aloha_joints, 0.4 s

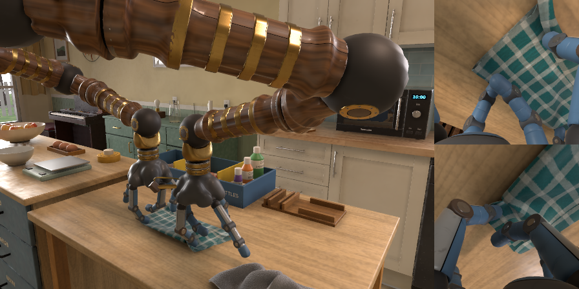R joints 53 80 -118 127 63 -74 85, 486 -188 18, 2 0 -100, 100 -7 2, 102, tips 0 -23 178, -17 0 150, 0 99 180, -146 0 158. L joints 28 77 -113 117 67 -76 -89, 496 8 18, 1 0 -100, 100 -7 1, 82, tips 0 79 179, 139 0 161, 0 -22 178, 17 0 149. Torso joints 412. Base. Camera -70 -678 437, 77 60 -23, 61 -79 0
[0.484, 1.351, -1.972, 2.041, 1.166, -1.325, -1.561, 0.42, 0.000, 0.079, 0.179, 0.139, 0.000, 0.161, 0.000, -0.022, 0.178, 0.017, 0.000, 0.149, 0.919, 1.396, -2.068, 2.211, 1.097, -1.296, 1.480, 0.52, 0.000, -0.023, 0.178, -0.017, 0.000, 0.150, 0.000, 0.099, 0.180, -0.146, 0.000, 0.158, 0.412, 0.000, 0.000, 0.000]

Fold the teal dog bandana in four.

[0.485, 1.349, -1.975, 2.039, 1.160, -1.322, -1.560, 0.46, 0.000, 0.084, 0.181, 0.139, 0.000, 0.161, 0.000, -0.025, 0.179, 0.017, 0.000, 0.149, 0.918, 1.394, -2.072, 2.210, 1.087, -1.294, 1.483, 0.58, 0.000, -0.025, 0.179, -0.017, 0.000, 0.149, 0.000, 0.108, 0.179, -0.146, 0.000, 0.158, 0.412, 0.000, 0.000, 0.000]
